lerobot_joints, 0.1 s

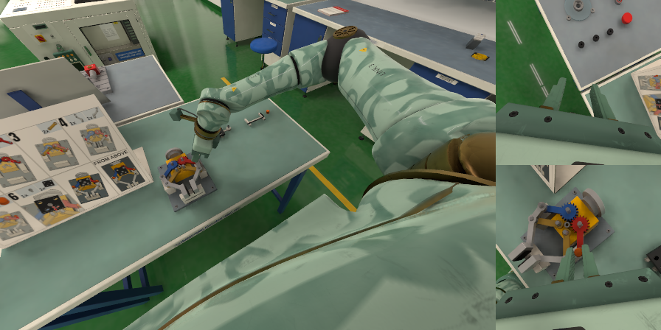R joints 96 34 -110 104 -114 51 -2, 492 -62 89, 21 41 -89, 88 -47 -1, 15. L joints 106 119 -89 126 -144 103 26, 279 596 231, 29 36 -89, 79 -61 1, 44. Torso joints 355. Base. Camera 120 -37 529, 47 -29 -83, -52 -85 0
{"right_j1.pos": 95.6, "right_j2.pos": 33.9, "right_j3.pos": -109.9, "right_j4.pos": 103.7, "right_j5.pos": -114.1, "right_j6.pos": 50.8, "right_j7.pos": -1.6, "right_grip.pos": 13, "left_j1.pos": 105.5, "left_j2.pos": 118.9, "left_j3.pos": -89.2, "left_j4.pos": 126.1, "left_j5.pos": -143.6, "left_j6.pos": 103.1, "left_j7.pos": 26.3, "left_grip.pos": 40, "t1.pos": 355.4, "forward.pos": 0.0, "left.pos": 0.0, "turn_left.pos": 0.0}

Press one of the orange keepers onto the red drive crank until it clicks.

{"right_j1.pos": 95.0, "right_j2.pos": 33.8, "right_j3.pos": -110.0, "right_j4.pos": 103.4, "right_j5.pos": -114.4, "right_j6.pos": 50.4, "right_j7.pos": -1.5, "right_grip.pos": 0, "left_j1.pos": 105.5, "left_j2.pos": 118.9, "left_j3.pos": -89.2, "left_j4.pos": 126.1, "left_j5.pos": -143.6, "left_j6.pos": 103.1, "left_j7.pos": 26.3, "left_grip.pos": 40, "t1.pos": 355.3, "forward.pos": -0.2, "left.pos": 0.0, "turn_left.pos": 0.0}
